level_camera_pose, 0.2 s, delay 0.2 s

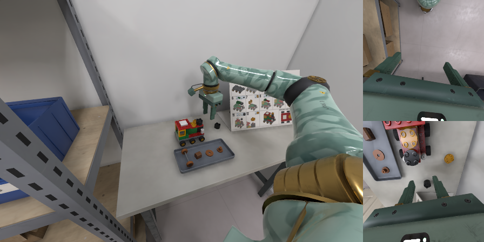R 133 319 497, 8 100 3, -43 1 90, 46. L -401 276 -334, 1 100 0, 20 0 -98, 110. Base. Head -42 36. Camera 428, 0 59 81, 100 0 0
R533580374508600503457501590046 L400569166501600500520500402110 B500500500 E500500

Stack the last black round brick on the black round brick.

R549591382513599507451501587046
